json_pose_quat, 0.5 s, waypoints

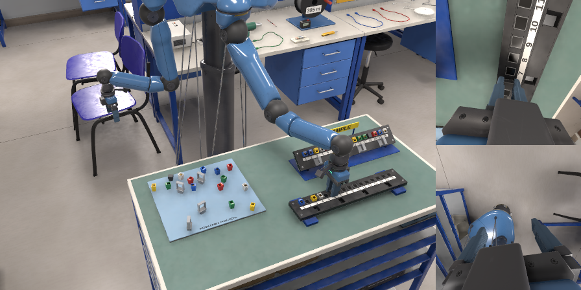R 271 -399 -7, 0 0 -100, -42 -91 0, 94. L 265 769 48, 0 0 -100, 58 82 0, 20. Base. Camera 1400 1024 1148, -65 -44 -62, -55 84 -3
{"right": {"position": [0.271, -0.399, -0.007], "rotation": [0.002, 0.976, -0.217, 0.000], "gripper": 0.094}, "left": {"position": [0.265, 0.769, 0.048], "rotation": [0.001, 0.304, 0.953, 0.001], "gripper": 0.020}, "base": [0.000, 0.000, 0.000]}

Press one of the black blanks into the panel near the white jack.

{"right": {"position": [0.271, -0.400, -0.007]}, "left": {"position": [0.264, 0.768, 0.048], "rotation": [0.002, 0.303, 0.953, -0.001], "gripper": 0.033}, "base": [0.000, 0.000, -0.001]}
